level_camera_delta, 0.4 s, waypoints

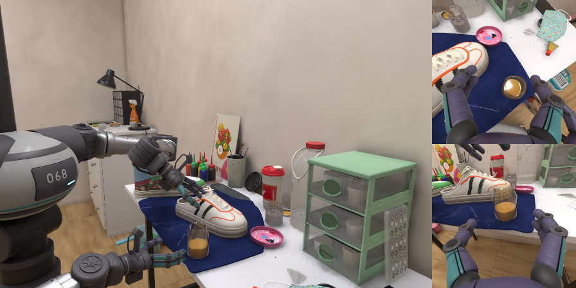R -102 336 551, 70 10 71, 71 0 -70, 70, tips 0 -41 96, 8 40 97, -8 40 97. L -42 256 638, 75 66 -6, -7 -2 -100, 66, tips 0 39 96, 8 -38 97, -8 -38 97. Camera 388, 0 18 98, 100 0 0

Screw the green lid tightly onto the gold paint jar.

R505502506500500500499t500500500i500499500m500500500 L514475539493444523499t500501500i500500500m500500500
